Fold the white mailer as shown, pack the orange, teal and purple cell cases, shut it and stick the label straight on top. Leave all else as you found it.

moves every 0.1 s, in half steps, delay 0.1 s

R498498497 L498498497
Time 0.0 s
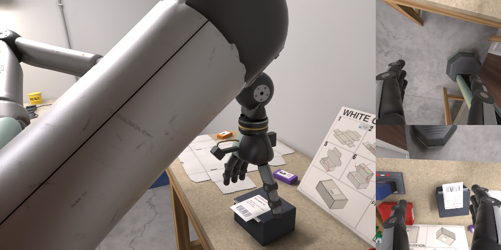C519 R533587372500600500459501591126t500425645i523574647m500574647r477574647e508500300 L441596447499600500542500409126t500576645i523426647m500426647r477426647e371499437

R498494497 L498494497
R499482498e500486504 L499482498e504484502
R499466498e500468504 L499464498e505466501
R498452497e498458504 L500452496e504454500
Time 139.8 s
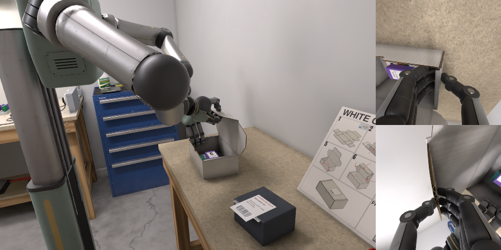C519 R525574484562530572464593492000t500492644i523504646m500507646r477509647e487525362 L502612508520597490479514597003t500512644i523491646m500491646r477491647e470501576

R512536500507502464500i500487493r500481491
R512532500505502469500t500522487i500491495m500489495r500485493 Lt500478488i500513494m500514494r500513494
R499514498501502495500t500508497i500497499m500496499r500494498 Lt500492497i500504498m500505498r500505498
R486494496496502521500t500499500i500501500m500500499r500499500 Lt500501500i500499500m500499500r500499500
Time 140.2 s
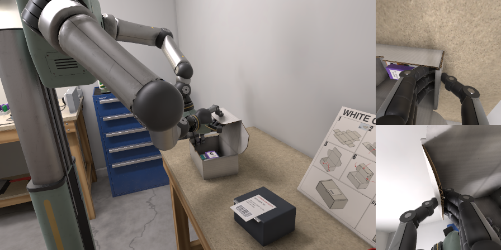C519 R527579485567512573487599497000t500492644i523503645m500507646r477511648e484533367 L502612508520597490479514597004t500512645i523491646m500491646r477491647e470501576

R481480495493500536500m500500499r500499500
R481476495493500539500t500500499i500502500m500501499r500500499e519442470 Lt500501500
R480470498493500539500t500501499i500502500m500501500 Li500499500m500499500r500499500
R477468497493500539500t500499499i500504500m500503500r500502499 L498490501t500502500i500497500m500497500r500497500
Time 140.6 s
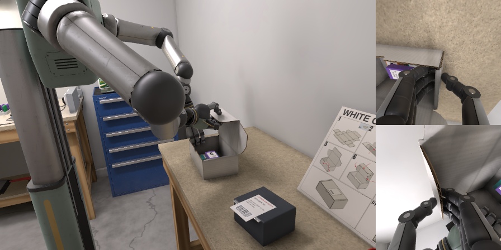C519 R523575483562531572463592492002t500489645i523505646m500508646r477512648e487522361 L502612508520598490479514597008t500514645i523489647m500489647r477489647e470501576

R476466498493498539500t500494499i500509500m500507500r500506499 L497452499t500507499i500492499m500492499r500491499e504464507
R475464496492498537500t500489500i500512501m500510501r500508500 L498412501500502500500t500511499i500488499m500489499r500489499
R469454486492498537500t500487500i500514501m500512501r500510500 L494404510500514500500t500512500i500487500m500488500r500488500
R462446476492500537500t500487501i500514501m500512501r500511500 L492414521497526499500t500512500i500488500m500489500r500489500
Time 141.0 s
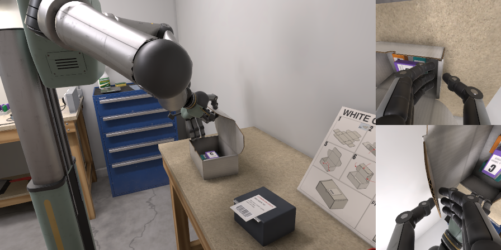C519 R518568482551551570439578488015t500483644i523514646m500516646r477517647e490508356 L503599508520597489481514597023t500521644i523480646m500481646r477480646e469492580

R468452465491506536500t500488501i500513501m500512500r500511500 L490422527496534500500t500512500i500489500m500489500r500489500
R477466460490512534500t500488500i500513500m500512500r500512500 L489426529494538501500t500512500i500489500m500489500r500489500
R487480461490520531500t500488500i500512500m500512500r500512500e509462499 L490426531494540501500t500513500i500489500m500488500r500488500e456450540
R493490465490526527500t500487500i500512500m500512500r500512500e524452516 L494428529497538502500t500513500i500489500m500488500r500488500
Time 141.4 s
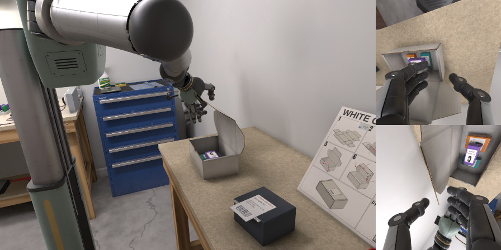C519 R513559474541566563421560489043t500469645i523530647m500530647r477531647e491495353 L500583514516597481507518598049t500534645i523467646m500468646r477467647e459481590

R495494464490528527500t500487500i500512500m500512500r500512500e529444525 L504432523495538503500t500513500i500488500m500488500r500488500
R498496462490528527500t500487500i500512500m500512500r500512500e524452521 L516442516494536506500t500513500i500488500m500488500r500488500
R499496463490528527500t500487500i500512500m500512500r500512500e519456524 L529448511494532513500t500513500i500488500m500488500r500488500
R502494464490528527500t500487500i500512500m500512500r500511500e518460522 L538456506493530520500i500491500m500491500r500491500
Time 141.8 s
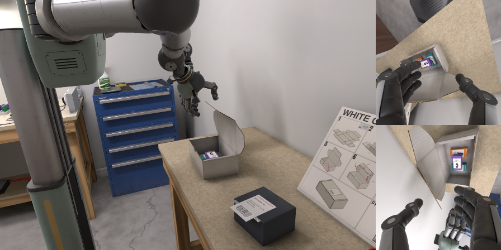C519 R512558466539577550410544504071t500455645i523544647m500544647r477545647e495485357 L502569519507596474533523591078t500549645i523453647m500453647r477453647e456473592

R507494468491528524500t500491500 L547460500491530524500t500505500
R511494471492526526500 L555462498491530524500
R515494477489520529500 L555466498492530521500
R518492483490512534500 L554470496492530521500
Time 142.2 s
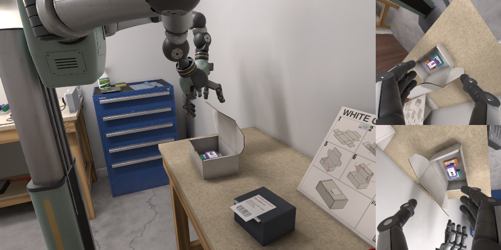C519 R514558459532586538406527520090t500445645i523554647m500554647r477553647e497479360 L513560519484593468548536580090t500555645i523446647m500447647r477446647e467468580

R521492488489508537500 L547492493492524518500
R524490490489508537500 L538514489495516512500
R529490494491508536500 L521516492499508505500
R530490496490508534500
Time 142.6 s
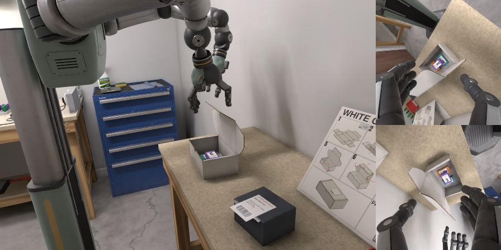C519 R519556456510595530403503525091t500445645i523554647m500554647r477554647e500475365 L523560517468589467555546570091t500555645i523446647m500447647r477446647e478468564

R531490498490508534500
R532492500491508536500e525476558
R536496498491508536500e523458567
R537496497490506534500e523456579
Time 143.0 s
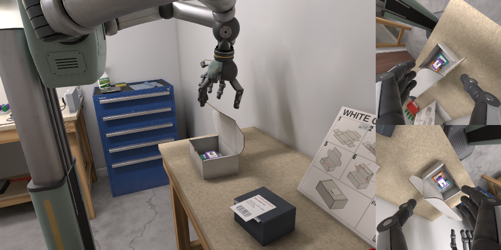C519 R526555455486596523408479532091t500445645i523554647m500554647r477554647e504470375 L523560518468589467555546570091t500555645i523446647m500447647r477446647e478468564

R537498497491508536500e523464591
R537502499490508534500e522474601
R531518505492506526500e520494602
R524532509495504519500e517514592
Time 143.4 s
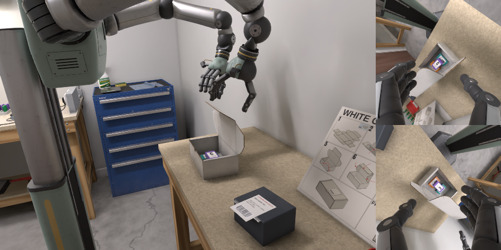C519 R535555455463591518418459539091t500445645i523554647m500554647r477554647e509464395 L523560518468589468555546570091t500555645i523446647m500447647r477446647e478468564

R512526505
hold
hold
hold
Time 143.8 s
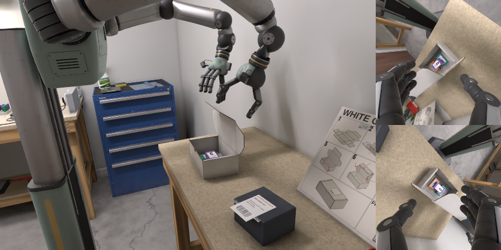C519 R537560456457589517421454541091t500445645i523554647m500554647r477554647e510466400 L523560518468589467555546570091t500555645i523446647m500447647r477446647e478468565

hold
R498498501498500501500
R498514504 L495514499
R493540509499496498500 L491540496499498498500
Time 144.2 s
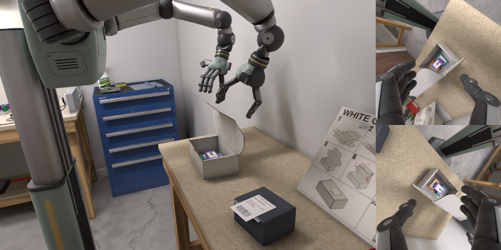C519 R537560456457589516421454541091t500445645i523554647m500554647r477554647e510467402 L523560517468589467555546570091t500555645i523446647m500447647r477446647e478469564

R490556506501494497500 L486558496501498497500
R487562501499496498500 L485562497502500499500
R484562496497496495500 L484562496505504497500e509528492
R480564493495494487500 L481564495510506489500e504520495
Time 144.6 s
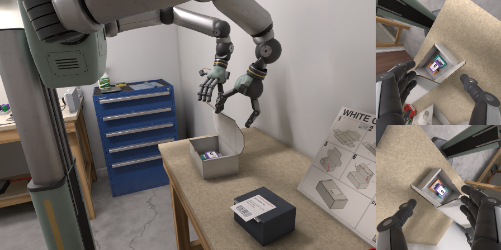C519 R536572457457589514419455539092t500445645i523554647m500555647r477554647e511474403 L521573517469589468555545570091t500555645i523446647m500446646r477446647e479476566

R484556496496502481500 L483558494512496486500r500501500e496522509
R489546502499520482500 L491546493510480485500e488532528
R495534508501532486500 L500534493506470487500e486532527
R496524509497534488500r500499500 L504524491507466491500r500502500
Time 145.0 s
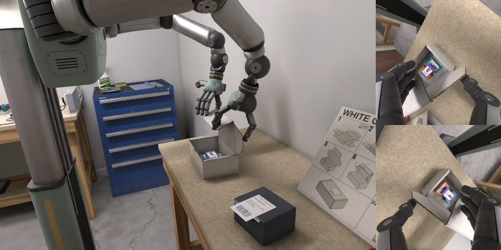C519 R533584456469594515418466546092t500445645i523554647m500554647r477555647e511480395 L519584516479594473553534577091t500555645i523446647m500446646r477445646e476481571

R497516511492536491500 L502516487510464494500
R494512513489536493500 L501512486512464497500r500502500
R494506513489536493500 L501506486513464499500
R493506511487536494500 L499506487513464499500
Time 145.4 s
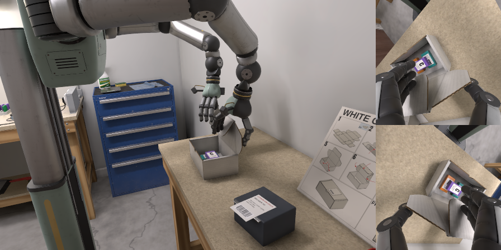C519 R533587459480597516431475568093t500444645i523554647m500554647r477554647e511483392 L520588514489597476532526591092t500556645i523446647m500446646r477446646e475484572

R489504513490536494500 L494504482511464498500
R482500517496534493500 L491500477507464496500
R478496518503530494500t500502500r500500499 L488496472501470495500
R473490518510522497500 L484490472493480492500
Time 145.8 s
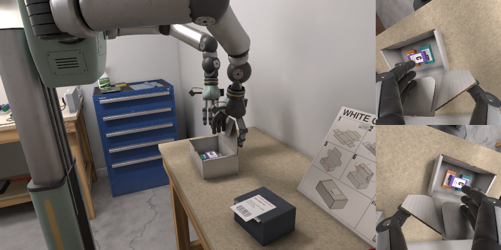C519 R531588462489598514449482584095t500442645i523554647m500554647r477553647e510485390 L519589510496598481507519598094t500558645i523446647m500446646r477447646e475486572

R474486515518508503500t500504500 L483486475483492494500t500496501
R477484509527492510500t500505500 L484484484473508497500r500499501
R481484504529482513500t500505500r500501500 L485484490468518500500t500495501e470506536
R484484500530480515500t500505500e488504468 L487486494468520500500
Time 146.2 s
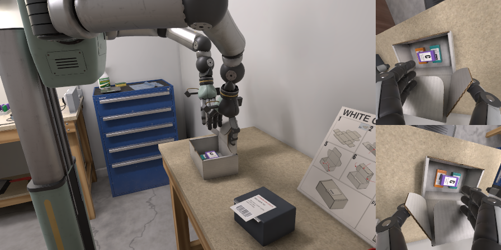C519 R527586465485595529452467582094t500442645i523554647m500554647r477554646e508487381 L516586505499594467507533594094t500558645i523446647m500446646r477446647e469488580

R490486499523484512500t500505501e496504481 L491488496475514501500t500494500
Rr500500501 L495492499487506501500
Rt500505501 Lt500494500
Rt500505500 Lr500500499
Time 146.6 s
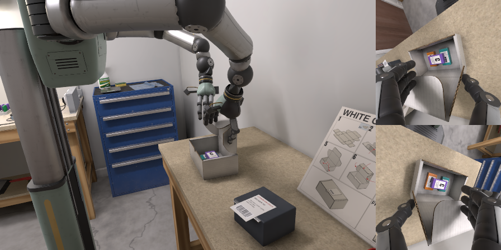C519 R525584465476589539448454572093t500444645i523554647m500554647r477554646e507487378 L515584505496588453514547587092t500556645i523446647m500446646r477446647e466489584

Rt500505500
hold
Lr500501500
hold
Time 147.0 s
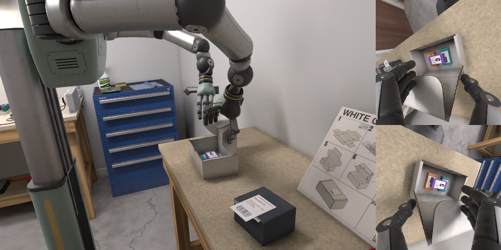C519 R525584465476589539448454572092t500445645i523554647m500554647r477554647e507487378 L515584504496588453514547587091t500555645i523446647m500446646r477445646e466489584

R497496502505500504500 L502496499495494503500
R499494503508500509500 L507492500485486511500
R501492502510500513500 L510490501477478516500
R500492504510500513500t500503501 L513490502475476517500
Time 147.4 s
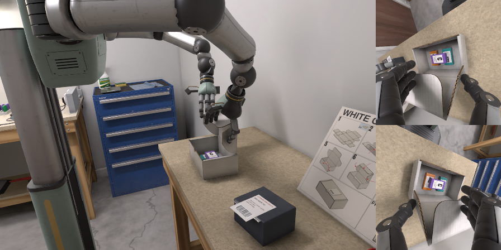C519 R525583465471585543451448570091t500445645i523554647m500554647r477554647e506489377 L517583504495583445503555583091t500555645i523446647m500446646r477446646e464492585

R500492504510498513500 L512490505475476517500t500497501
R502490503510498513500t500502501 L512490505474478515500
R501492502511500515500 L510494506474476515500
R501492502511500515500t500503500 L510494506475476517500
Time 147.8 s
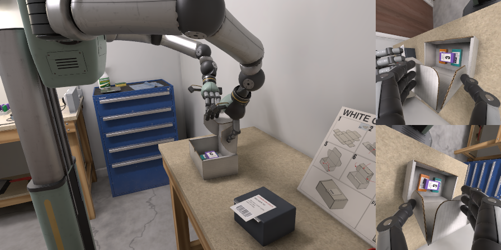C519 R526581466462578549457438565093t500444645i523554647m500554647r477554647e507491378 L520581505496571430481569570091t500555645i523446647m500446646r477446646e459498589

R501494502511500515500t500503500 L510494506475478517500
R501494502510500513500 L511494507476478514500
R501494502509500511500 L510498506478478518500t500497500
R500494500510500508500t500503500 L512500505479480524500
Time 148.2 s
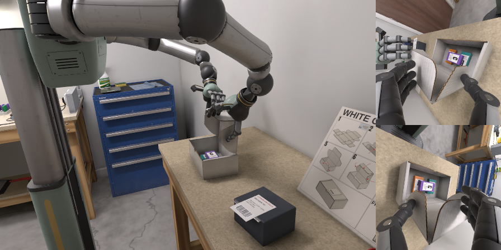C519 R527580467455571554463430561093t500444645i523554647m500554647r477554647e507493380 L523580507501557418461575553092t500555645i523446647m500446646r477446646e455505590

R500496500509498507500 L514502504481484527500
R497498499509498504500 L513504502482486529500
R497498499509500504500 L513508502483488531500
R497498499508500502500 L511508503485488530500
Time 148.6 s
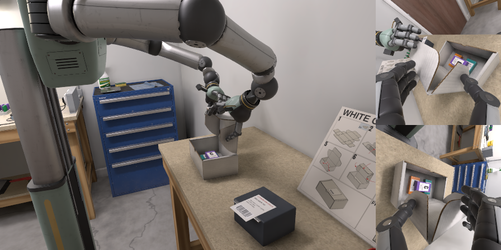C519 R527580467451565558466424556092t500444645i523554647m500554647r477554647e507495380 L526581508498546411439570537091t500555645i523446647m500446646r477446646e457510587

R497498499508498502500t500503500 L509508499494488529500t500498500
R496498500 L508510498505490527500
R494500501503498501500 L506510494515492526500
R496500500503498501500 L504510491524492525500t500499500
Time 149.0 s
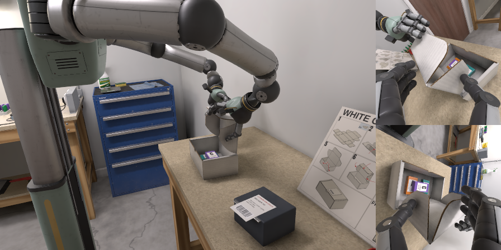C519 R527580467450562560466422552092t500445645i523554647m500554647r477554647e507496380 L528584508496547412423555533091t500554645i523446647m500446646r477446646e461511582

R495502499503498501500 L501510490529496518500
R490502499503496498500 L496510489528502509500
R486504496505496497500 L489508485527508498500t500499500e520472486
R485508495505496497500 L483506482527514487500t500500501e513472495
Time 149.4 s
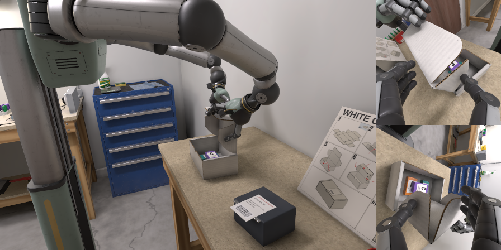C519 R525580466449561561464421550091t500445645i523554647m500554647r477554647e506496380 L528586506491563423419541543091t500555645i523446647m500446646r477446646e466506579

R480510493506496494500 L477506481523518480500t500501500e504480500
R475514494507494489500t500501501 L472508484515518477500e497490506
R468520493508490479500 L469512486505518476500e491498512
R463526492509488472500t500499501 L466516490496518477500t500499500
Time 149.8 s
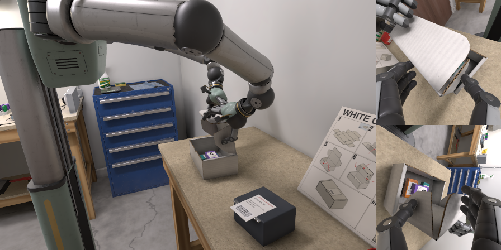C519 R521584465452563561455422544090t500447645i523554647m500554647r477554647e504498375 L523588503492573432433547558093t500556645i523445646m500446646r477446646e465503582

R463532492506490466500t500499500 L466518490492520479500
R466532494500492465500t500498500 L470518492493520483500
R470528497498496464500 L475518494496520486500i500502500
R473530497497498463500 L478518494499520487500
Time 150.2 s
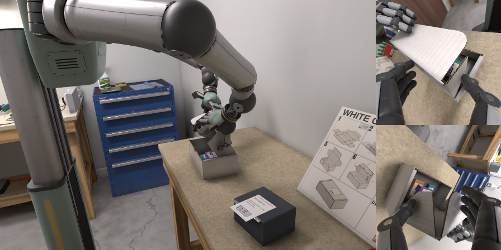C519 R514591464465573559434436539091t500445645i523554647m500554647r477554647e500498366 L517592501491571430449557564092t500556645i523444646m500446646r477446646e462505584

R477530497491498466500e492498486 L481516495500520488500i500504500
R483526498482496469500e509486511 L485512497503518489500i500504501
R489524502477496469500t500499500e516486523 L488510500506516490500t500498500i500504501
R492524502477496472500t500498500i500501500m500501500r500501500e517494529 L490510503507516491500r500499500
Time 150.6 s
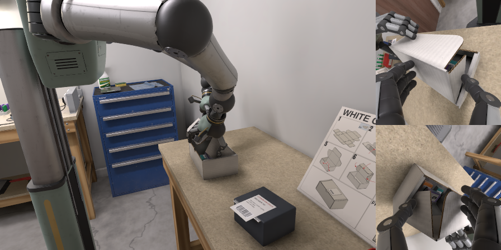C519 R511597463483585550420459543092t500444645i523554647m500554647r477555647e500497366 L514596501488573433463560571092t500556645i523444646m500446646r477446646e464505582

R493520504474502476500t500496499i500503500m500502500r500502500 L492508502510514494500t500501501i500502501m500497500r500497500
R494514506473512478500t500498499i500501500m500501500r500501500 L495506499517512497500t500501501i500503501m500499500r500499500
R497512506475518482500t500496500i500504500m500504500r500504500 L494506494522510498500t500506500i500500501m500496500r500497500
R497512506478516483500t500496500i500504500m500504500r500505500 L491510493526512496500t500510500i500497501m500495500r500495500
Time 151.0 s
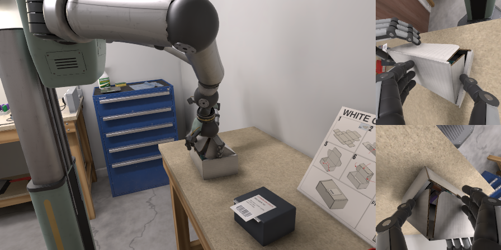C519 R510601463501594533418482554097t500442645i523556647m500556647r477557647e504496374 L513597501484580442472552581093t500555645i523444647m500444647r477444647e468501578

R497512502480510482500 L490512494527514495500t500509499i500496500
R495512499482506481500r500503500 L490510494533514492500t500504500i500497500r500497500
R492508495489502485500r500501500 L488510495535512493500
R488502491 L482512492537508492500
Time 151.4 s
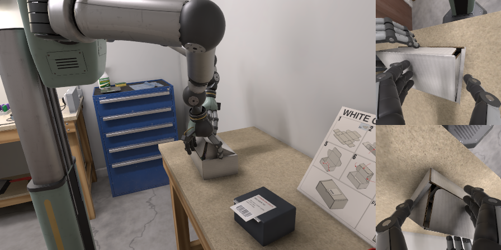C519 R510604463514597522419498559103t500439645i523559647m500559647r477565646e507497382 L512598501483591461481536592104t500562645i523432644m500440647r477440647e474497572

R487496489498502497500r500496500 L482516490540504493500i500509503
R488494488r500495501 L480520489542502492500i500515504
R485486486r500495501 L482522490542502489500i500517505
R474476480r500498500 L490510494540500486500i500514503e533482434
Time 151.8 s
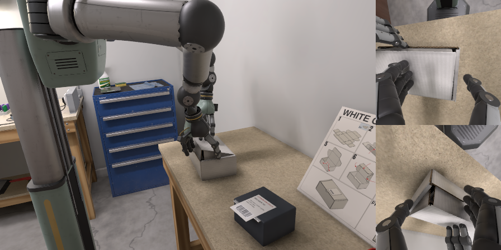C519 R507602461516597521420500559103t500438645i523559647m500559647r477561646e507497381 L509601499488598485484513598105t500562645i523437646m500439646r477440647e480495563

R471468475r500499500 L489508497535500484500i500511502
R479464468 L491506496526500485500
R490464464e488468460 L494508497521500485500
R495464459 L492508498520502486500
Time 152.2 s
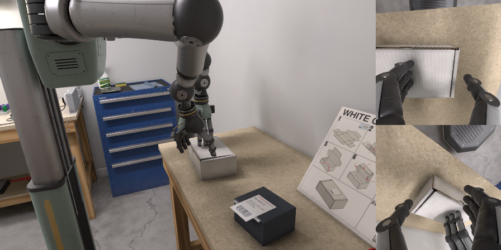C519 R503595454516596521420500559104t500438645i523559647m500559647r477560646e505492373 L508603499499600506484494599105t500562645i523445648m500439646r477440647e485493552

R495472468 L495506499516502491500i500502500
R496488486 Li500501500
Li500499500
Li500498500
